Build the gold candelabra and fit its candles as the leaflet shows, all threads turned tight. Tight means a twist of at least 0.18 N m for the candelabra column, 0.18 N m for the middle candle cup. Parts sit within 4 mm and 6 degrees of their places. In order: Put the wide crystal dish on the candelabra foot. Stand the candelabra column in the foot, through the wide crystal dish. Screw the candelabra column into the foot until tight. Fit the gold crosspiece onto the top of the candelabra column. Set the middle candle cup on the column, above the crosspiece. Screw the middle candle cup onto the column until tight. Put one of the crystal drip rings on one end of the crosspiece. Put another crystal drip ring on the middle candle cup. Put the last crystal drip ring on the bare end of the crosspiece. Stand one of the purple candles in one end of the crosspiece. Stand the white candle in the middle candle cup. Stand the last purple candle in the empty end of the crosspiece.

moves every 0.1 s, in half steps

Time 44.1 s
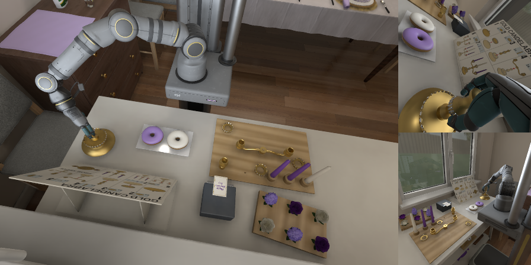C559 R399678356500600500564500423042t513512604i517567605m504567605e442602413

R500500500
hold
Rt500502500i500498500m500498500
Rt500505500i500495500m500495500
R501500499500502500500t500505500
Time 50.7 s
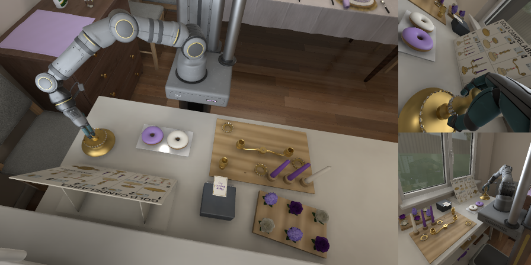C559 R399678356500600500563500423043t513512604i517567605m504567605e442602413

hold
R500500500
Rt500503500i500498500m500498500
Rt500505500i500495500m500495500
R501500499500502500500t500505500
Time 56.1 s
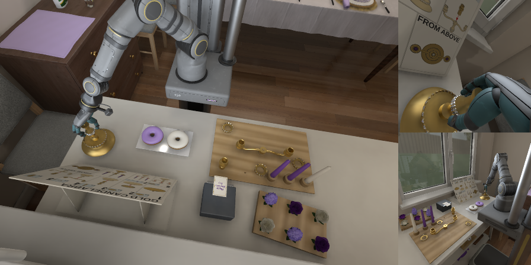C559 R400679356500600501423501436042t512512605i517567606m503567605e467577402

R496494499497418500500
R496498499499404499500
R497500500499392499500
R497502503499384499500
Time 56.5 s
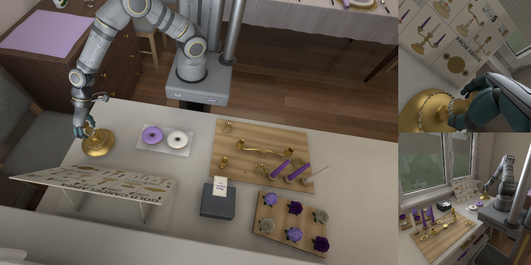C559 R400678355499600501476500403042t512512605i517567606m503567605e455580415

R499502504499384499500
R499502504500384497500
R499502504501394499500
R499502504501410499500
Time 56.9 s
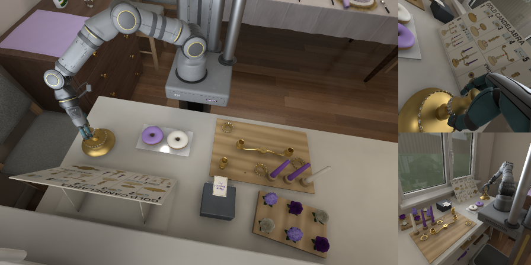C559 R399678356499600500547500412042t512512605i517567606m503567605e445594414

R500502503501438499500
R501500501501468499500
hold
hold
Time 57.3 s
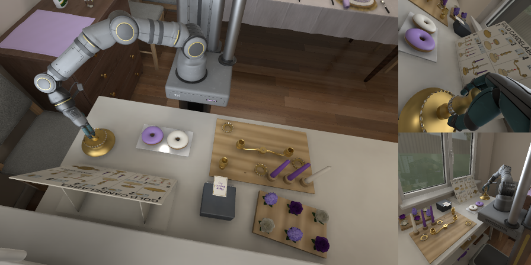C559 R399678356500600500564500423042t512512605i517567606m503567605e443601411

hold
R501500499500502500500t500504500i500497500m501497500
Rt500507500i500495500m501495500
R501500499500504500500i500495500m500495500
R499500499500506500500t500505500i500494500m500495500
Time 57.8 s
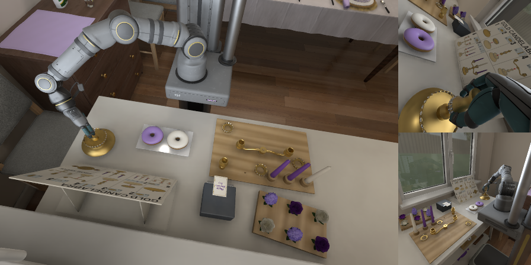C559 R399678356500600500563500422032t513517605i517562606m503562605e443601411

R499500499500510500500t500505500i500494500m500495500
R500498500500516500500t500499500i500494500m500494500
R501498499500532500500i500499500m500494500
R501500499500552500500t500502499i500497499m500499499e522450512
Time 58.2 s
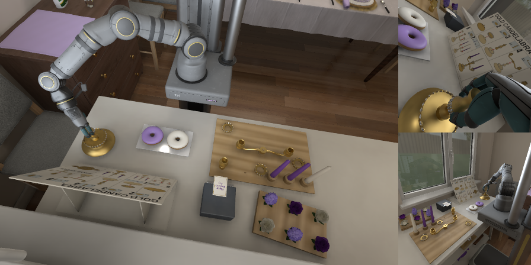C559 R399678356500600500551500414029t512517605i517559606m503557606e444598412

R501500499500578500500t501510498i500495499m500499499
R501500499500598500500t502516497i500492498m500499499
R501500499500610500500m500497499
R501500499500614500500t503516497i500492498
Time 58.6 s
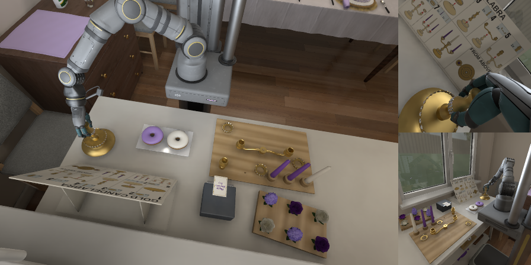C559 R399678356500600500489500401026t511519605i518558605m503557605e450585415

R503500497501614501500t503517496i499491498m500496499
R503500497501610501500t504518495i499489497m500495498
R503502497500598500500
R503502497500582500500
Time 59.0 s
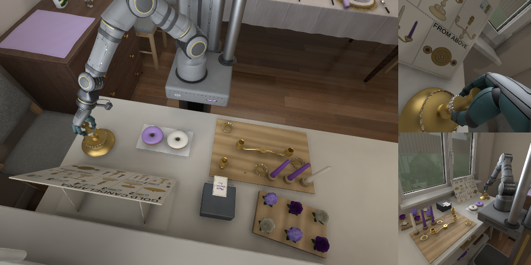C559 R399678356500600500429500430025t511520604i518558605m503558605e460577410

R503504497500572500500
R501504496501568499500e596520379
R501504496503568500500
R501502496503568500500e616570370
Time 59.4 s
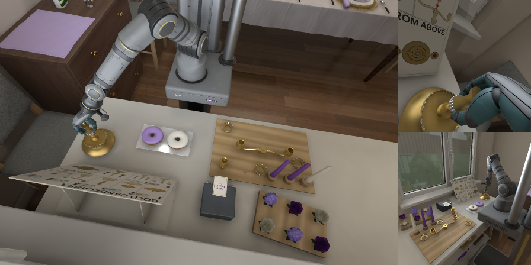C559 R399679356501600500405501468025t513521604i518559605m503557605e477580390

R500502497501576501500
R498502496501590501500
R500500494503604503500
R498500493504612501500
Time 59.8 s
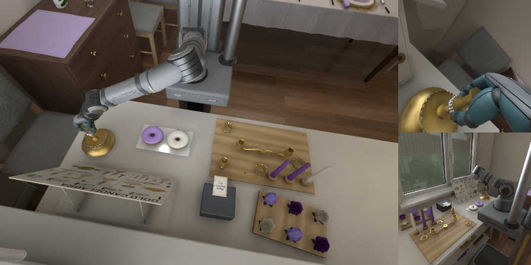C559 R399678356501600499404501528025t512520604i518558605m503557605e496602370

R500500494504614501500
R498500496503614500500
R500500497503608500500
R500500497503592500500
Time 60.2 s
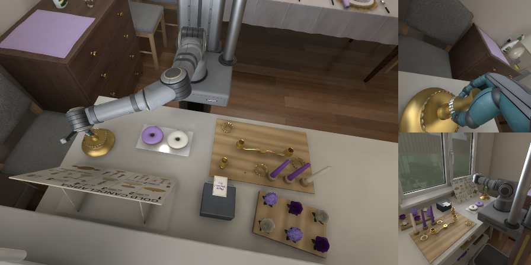C559 R399678356500600499446501584025t510520604i518558605m503558605e489620367

R501500499503566500500
R501500499503536500500
Rt506517496
hold
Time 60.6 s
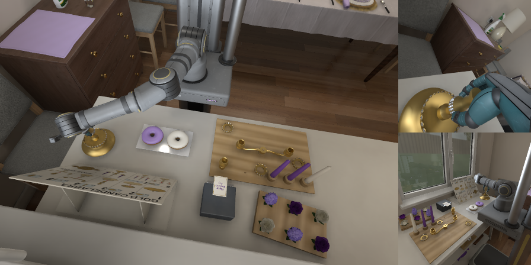C559 R399678356499600500466500594025t511520604i518558605m503558605e480622369

hold
R500500497t503510498i500493498m500497499
R500500497501498499500t500501500i500499500m500499500
R500500497501494499500t499499500i500501500m500501500
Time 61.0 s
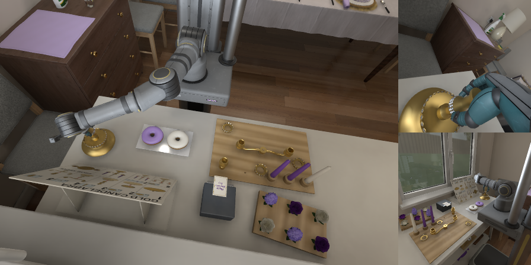C559 R399678356500600500466500594027t511519604i518559606m503558605e479622369

R500500497501488499500t500498500i500501500m500502500
R501500499501470499500t500498500i500502500m500502500e532502489
R501500499501450499500t500498500i500502500m500503500
R501500499500424500500t501494500i500507500m500507500
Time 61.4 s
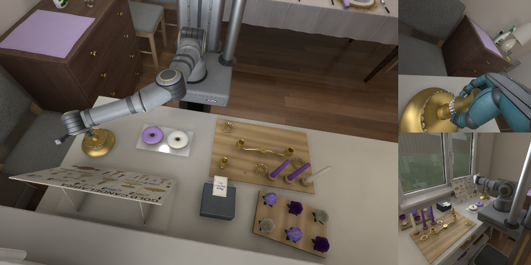C559 R399678356501600500446500584032t511517604i518561606m503561605e485622367

R501500499500402500500i500506500m501506500
R503500500500388500500t502496500
R503500500501384501500
R500500503501384501500
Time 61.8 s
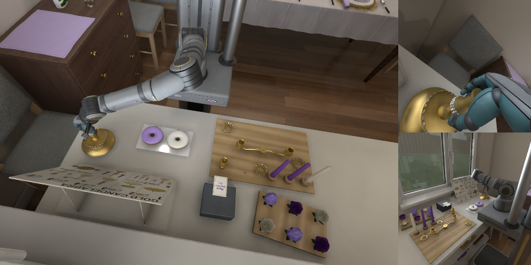C559 R399679355501600500404501527042t512512604i518567606m504567605e497609367

R500502503500388500500
R500502503500402500500
R500496500499416501500
R499494499500424503500e383418631
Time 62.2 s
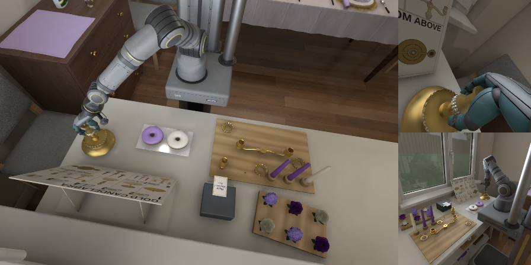C559 R400680356502600501406502467042t513512604i518567606m504567605e481583384

R499494499499426501500e388450631
R497492497499428501500
R497492497499428501500
R497494497497418500500
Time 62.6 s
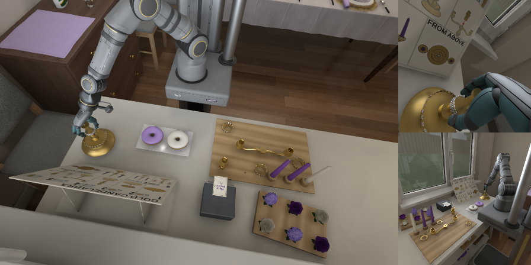C559 R400678356500600501431501427042t513512604i518567606m504567605e464577406

R499498499497402500500
R499500499499390499500e445540533
R499502501499384499500
R500504503500384497500
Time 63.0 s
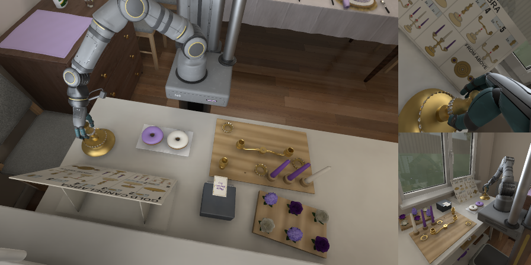C559 R399678356499600500495500400042t513512604i518567606m504567605e453583414

R499502504500384497500
R500502503501394499500
R501502501500410500500
R501502501500438500500
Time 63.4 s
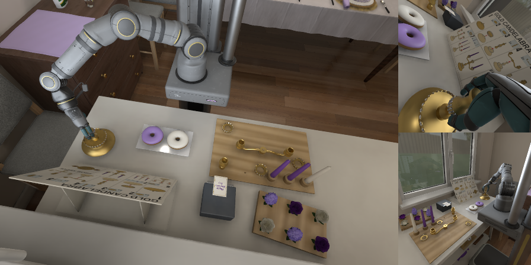C559 R399678356499600500557500418042t513512604i518567606m504567605e444597411

R501500501500468500500
hold
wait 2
Rt500504500i500497500m500497500
R500498500500502500500t500506500i500495500m500495500
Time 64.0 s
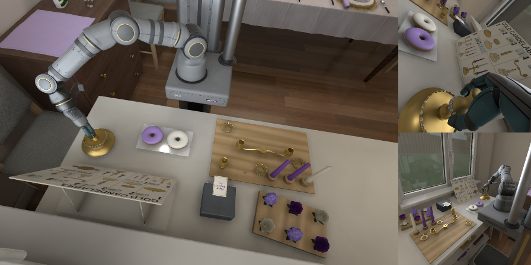C559 R399678356499600500564500423041t513513604i518566606m504566605e443601410

R500498500500504500500t500506500i500495500m500495500
R501500499500506500500t500505500i500494500m500495500
R501500499500510500500t500504500i500494500m500495500
R501500499500516500500t500499500i500494500m500495500
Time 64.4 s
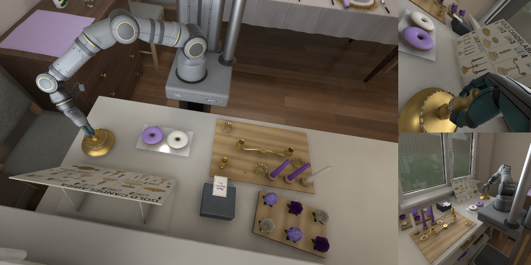C559 R399678356499600500561500421029t513518605i518560606m504560605e443600410

R501500499500532500500m500495500
R501500499500552500500i500499500m500497500
R499498499500578500500t501508499i500495499m500499500
R499498499500600500500t502516497i500492498m500498499
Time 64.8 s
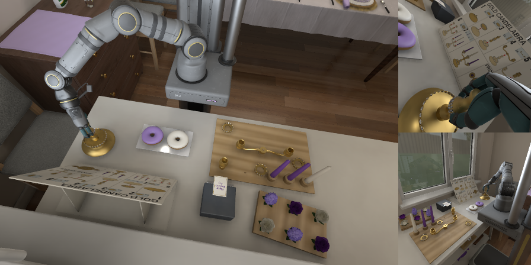C559 R399678356499600500534500406028t512517605i518557606m504557606e447592413

R500498500500610500500t502520495i499489496m500496498
R501498499500614500500
R501498499500612500500i499488497m500494498
R501498499500610500500
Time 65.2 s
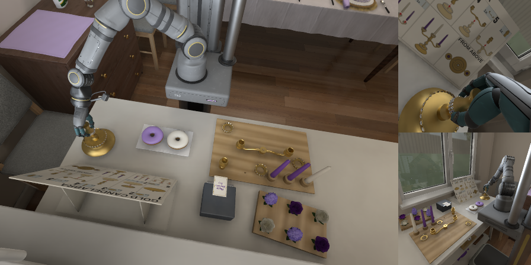C559 R399679356500600500462500407025t511519604i518557605m503557605e456580414

R500498500500596500500t504517496
R501500499501582501500i499487496
R501502499503572500500
R501502499503568500500e596518376
